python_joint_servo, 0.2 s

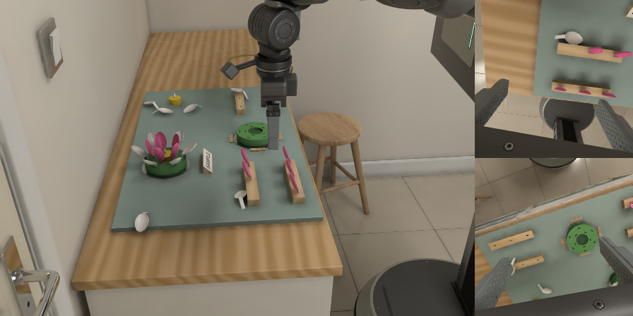R joints 122 14 -102 96 -84 30 170, 509 -112 293, 0 0 -100, 0 100 0, 110. L joints 119 28 -122 91 -72 25 149, 571 273 204, 0 0 -100, 0 -100 0, 110. Torso joints 747. Base. Camera 597 1178 679, 4 -86 -51, -100 -4 -3
right.servo_j([2.129, 0.253, -1.774, 1.677, -1.458, 0.530, 2.970])
right.gripper.move(0.110)
left.servo_j([2.076, 0.496, -2.134, 1.589, -1.258, 0.434, 2.606])
left.gripper.move(0.110)
torso.move(0.747)
base.move(0.000, 0.000, 0.000)

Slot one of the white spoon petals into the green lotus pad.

right.servo_j([2.130, 0.249, -1.773, 1.675, -1.459, 0.531, 2.972])
left.servo_j([2.077, 0.499, -2.134, 1.590, -1.258, 0.434, 2.604])
base.move(0.015, 0.001, 0.092)
